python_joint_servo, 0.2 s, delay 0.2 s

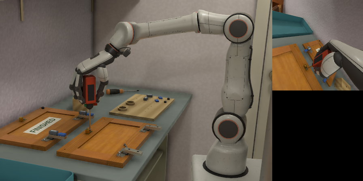R joints 12 -6 108 10 52 -54, 594 -29 960, 4 -1 -100, 96 28 4, 36, tips 13 39 175, 30 92 178, 7 98 179, -17 87 173, -40 90 155. Torso joints 317. Camera 274 1383 1391, 10 -96 -26, -99 -11 3
arm.servo_j([0.207, -0.108, 1.891, 0.179, 0.900, -0.947])
arm.gripper.move(0.036)
arm.move_thumb(0.013, 0.039, 0.175)
arm.move_index(0.030, 0.092, 0.178)
arm.move_middle(0.007, 0.098, 0.179)
arm.move_ring(-0.017, 0.087, 0.173)
arm.move_little(-0.040, 0.090, 0.155)
torso.move(0.317)

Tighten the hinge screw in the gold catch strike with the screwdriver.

arm.servo_j([0.211, -0.104, 1.913, 0.202, 0.880, -0.960])
arm.gripper.move(0.020)
arm.move_thumb(0.023, 0.074, 0.163)
arm.move_index(0.029, 0.071, 0.171)
arm.move_middle(0.007, 0.082, 0.173)
